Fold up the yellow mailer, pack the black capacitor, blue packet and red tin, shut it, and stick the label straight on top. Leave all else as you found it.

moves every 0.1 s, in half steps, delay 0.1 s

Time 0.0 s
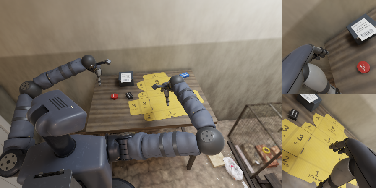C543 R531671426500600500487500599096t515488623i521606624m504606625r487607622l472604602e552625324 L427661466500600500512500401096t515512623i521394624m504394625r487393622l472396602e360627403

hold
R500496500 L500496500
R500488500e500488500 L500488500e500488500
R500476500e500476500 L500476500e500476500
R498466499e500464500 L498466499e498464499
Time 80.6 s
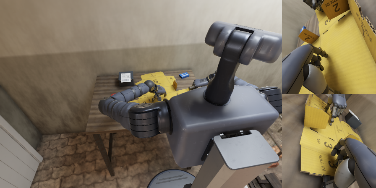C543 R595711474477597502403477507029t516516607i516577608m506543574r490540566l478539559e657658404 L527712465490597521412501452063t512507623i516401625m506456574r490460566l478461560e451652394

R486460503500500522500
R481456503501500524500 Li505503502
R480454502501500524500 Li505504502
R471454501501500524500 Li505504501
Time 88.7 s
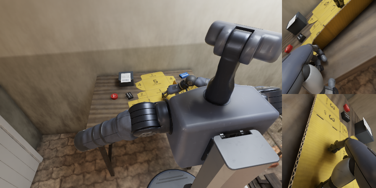C543 R549712463498598522400497508090t514493624i523597626m506599625r490540566l479539560e641658414 L503715410499600509505509401029t516483607i516422608m506456574r490460566l479461560e431658350

L498504510
Rt502504501i503506498 L497504512
Ri504507498 L496504514
Rt503504501 L495504511
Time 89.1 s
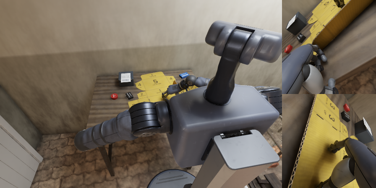C543 R549712463499598521400497508090t514493624i523597626m506600625r490540566l479539560e641658414 L503715410499600509505509401029t516483607i516422608m506456574r490460566l479461560e431658350

Ri504507499
Rt503505502i504508499
hold
Ri503502499 L498502514
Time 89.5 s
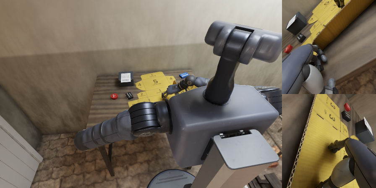C543 R548712463500598521400498508095t514492624i525604625m506599625r490540566l479539560e641658415 L503715411499600509505509401029t516483607i516422608m506456574r490460566l479461560e431658350

Rt502506501i500499500m500498500 L500502537
Rt501512503i499493502m500494501r500500498l500500498 L497502558
Rt501520503i499488503m500490500r500500497 L493504569
R510542502t502522503i499487503r500500497l501500497 L493502573500498500500
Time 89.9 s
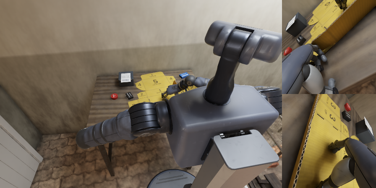C543 R548712463500598522400498508094t513492624i524604625m506598625r490540564l478539558e641659415 L502715420499600509505509401028t516483607i516423608m506456574r490460566l479461560e432658355

Rt502521503i499488503r500500497 L498502573
Rt502519503m501497501r500500497l501501497 L508502568
R509540504t502515502i500490502m501500501r500500497 L525502560498494499500e530518547
Rt502511502i500492502m501502501r500500497l500500498 L540498549498490499500
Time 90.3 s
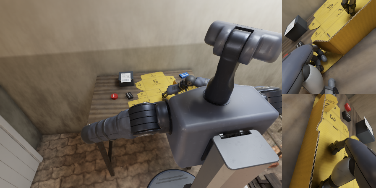C543 R548712462500598522400498508091t513492624i523604625m506593625r490540561l479540555e641659415 L503715432499600509507509401028t516483607i516423608m506456574r490460566l479461560e435660360

Rt502509502i500493502m501503501r500500497l500500498 L550486536499488502500i500500499
Rt502508502m500504501r500501498l500501498 L551476524499488502500
Rt502507501i500494501l500501499 L548468514500492500500
Rt502506501m500505500r500501501l500500501 L539468510498496499500t500498500
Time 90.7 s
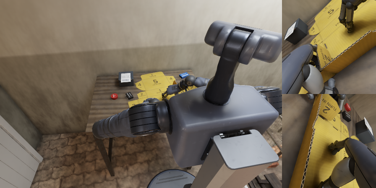C543 R548712463500598522400498508092t513492624i523604625m506593625r490540558l479540553e641659415 L513711437498600509515509402028t516483607i516423607m506456574r490460566l479461560e445666370

Rt502505501r500501503l500499502 L527480509t500496500i500504500m500500499r500499499l500500499
Rl500499503 L516492509t500490498i501509498m500500497r500500498l500500497
Rr500500503 L511500511t502481495i503517494r500500497
Rt502505501l501500502 L511500511500500500500t503476492i504521491m500500497r500500497l501499497
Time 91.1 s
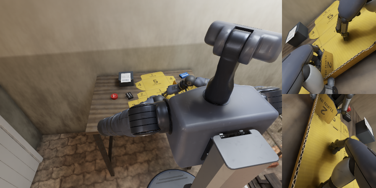C543 R548712462500598522400498508094t513491623i523604624m506596625r490541561l478540555e641659415 L518707438498600508516508402021t515478606i517429606m506456573r490460564l478461558e450668374

Rm501502500r500499502 L512500512t503481493i502514494m500500497r500500497l501499498
Rl500500502 L512500514t504480491i502511497m500500497r500500497l501499498
Rr500500501 L513500516t504482492i501506501r500500497l500500498
R510540502t503505502 Lt502503500i498490506m500500502r500500505l500501504
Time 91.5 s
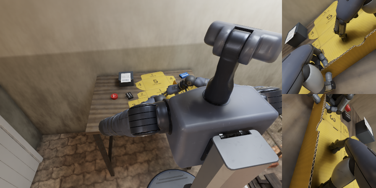C543 R548712463499598522400498508095t512490623i522604624m506598625r491540563l479540558e641659415 L519707438498600508516508402002t515467605i521447600m506454570r490460561l479460554e452669375

R511540500r500500501 L512500514t502505502i497486508l500501505
Lt503506502i497486507m501501503r499499506
Lt502504502i498495503m501502503r499500504
R510540502 L500506506r500500501
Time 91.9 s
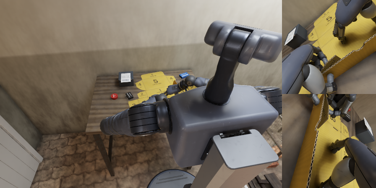C543 R548712463500598522400498508095t512491624i522604624m507598625r491540564l478540558e641659415 L521706439499600509516509402014t518474607i517433608m507455573r490460567l479461559e453669376

Rt503506502 Lt501500500i500501499m500502503
Rt503507502m500499501r499500499l501500499 Lr500500499
R500504506500500500500 L500504506t500498499i500501500
Rr500500498
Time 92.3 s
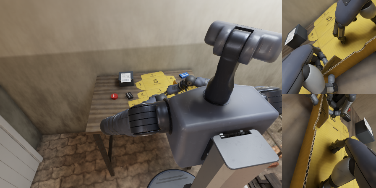C543 R548712463500598522400498508093t512492624i523603624m507598625r490540564l479540557e641659414 L521706439498600509516509402014t518474607i517434608m507457576r490460567l479461559e453669376

Ri501495501l500500499 Lt499497499
Lt499497499m499501500
R501508498498500499500 Lt499496499
Rt502506501i500497501l500500499 Lt500496499
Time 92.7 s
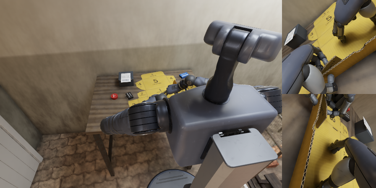C543 R548712464499598522400497508091t513493624i523600625m507597626r490540562l479540557e641659415 L521706439498600508516508402013t517474607i517434608m506457576r490460567l479461559e453669376

Rr500501499
Rt502505501 Lm500500499
Lt500496499
R503512497t502504501 L501500503t501496499
R507520494499500497500t502503501i501498501m500501500r500500501l501500501 L502496501m500499499
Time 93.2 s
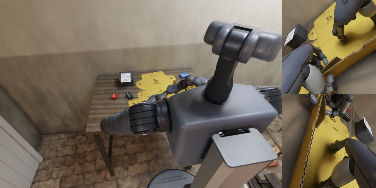C543 R548712464499598522400498508090t513493624i523600625m507597626r490541561l478540556e641659415 L521706439498600508516508402011t517472607i517434608m506457575r490460567l479461559e453669376

R510530491497500497500 L504494500
R513538490495500496500 L504492500t501496498m501499499
R513544490496500494500t503505501i502496501m500499500 L506494502t500498499i500502499
Rt504508501i503493501m500496500r499500498l500501499 L508498508t500493497i501508496m500500498r500500498l500500499
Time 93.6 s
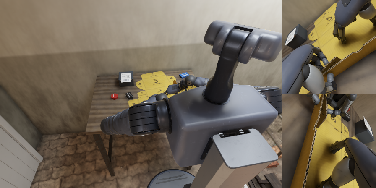C543 R548712463500598522400498509090t510495624i521602625m506599625r490541562l479540557e641659414 L521705439498600509516509402010t518470606i517434608m506456574r490460567l479461559e453669377

Rt505509501r499500497l500500498 L507500509t501486494i503515493m500500497r500500497l500500497
Rl500500498 L505502509t502481490i503517490m500500497r500500497
Rt506507502i504494502m500498501r500501497l500500498 L501488509t502486493i502510494l501500499
Rt506505502i504495502l500501498 L497460512501506498500t501496499i499498500m500501500r500500501l501500501
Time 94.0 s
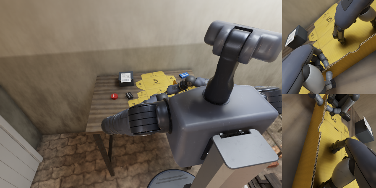C543 R548712463500597523400498509090t509495624i520602624m506598625r490541560l479540555e641659414 L522704439498600509516509402001t517466605i520445604m506455572r490460564l478460557e454670377

Rt506504501i504495501m500499500r500501500l500501499 L491444520501516498500t497511502i496486502m500501502r500500502l500500502
Rt506503501i504496501m501500500r500500502l501500501 L477458529500528500500t496518502i496479503m500501503
Rt506502501r500499503l501499502 L466486535497536501500t497518501m500500502r500500501l500500502
R511542494493498495500i504496501l501499503 L461498540497540501500t499510500
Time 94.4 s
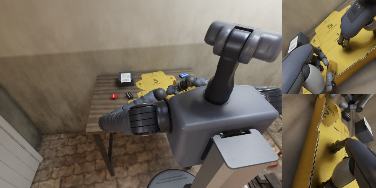C543 R548712463500597523400498509090t509495624i520602624m506598625r490542559l478541554e641659414 L520696442500600509506509401014t516474607i517432606m506457573r490460565l478461558e449665379

Rt506501501r500499502 L463500541498540499500t501504499i500497500e447450491
Rr500499502l500500502 L464502539500540500500i500499500e454450491
L464500539500540500500
Rr500500502l500500501 L464500539498540499500
